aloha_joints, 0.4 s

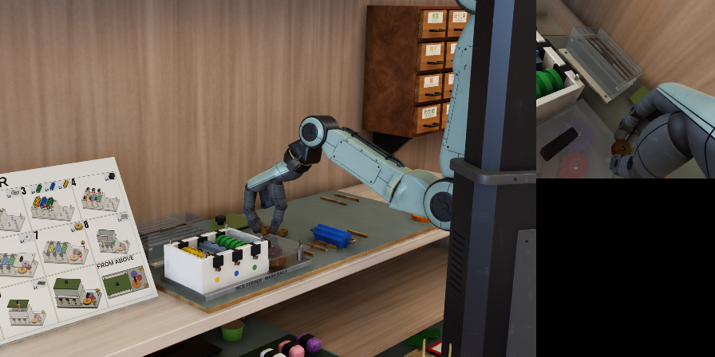R joints -38 0 113 6 -76 -10, 434 334 76, 0 0 -100, 65 76 0, 18, tips 20 36 149, 30 73 150, 8 74 149, -13 51 68. Torso joints 701. Base. Camera -1117 628 579, 95 -18 -24, -19 -98 1
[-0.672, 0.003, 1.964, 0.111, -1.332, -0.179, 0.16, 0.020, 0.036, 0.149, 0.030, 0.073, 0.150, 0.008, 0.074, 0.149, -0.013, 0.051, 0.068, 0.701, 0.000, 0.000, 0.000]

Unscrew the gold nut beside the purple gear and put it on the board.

[-0.645, 0.010, 1.954, 0.177, -1.340, -0.275, 0.19, 0.019, 0.034, 0.149, 0.031, 0.074, 0.150, 0.008, 0.075, 0.149, -0.013, 0.050, 0.068, 0.701, 0.000, 0.000, 0.000]
